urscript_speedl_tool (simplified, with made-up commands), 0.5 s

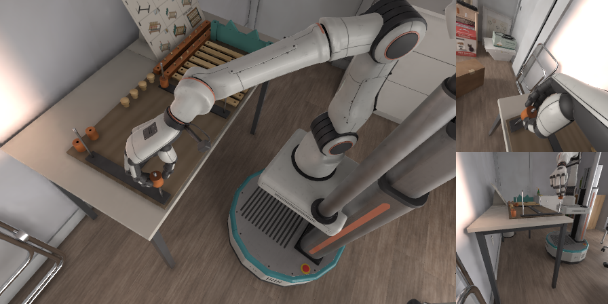R -149 676 338, 2 99 -11, -96 -1 -29, 25, tips 20 42 176, 34 87 178, 9 89 178, -15 61 79, -31 59 72. Base. Camera 1617, 7 84 54, 100 -8 0

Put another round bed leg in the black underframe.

speedl(in_tool([-0.021, 0.000, 0.127, -0.01, 0.53, -0.01]), a=5)
rq_move(236)
set_thumb([0.000, -0.010, 0.002])
set_index([0.001, 0.001, 0.002])
set_middle([0.001, 0.002, 0.002])
set_ring([0.000, 0.000, 0.000])
set_little([0.000, 0.000, 0.000])
set_base([0.000, 0.000, 0.000])
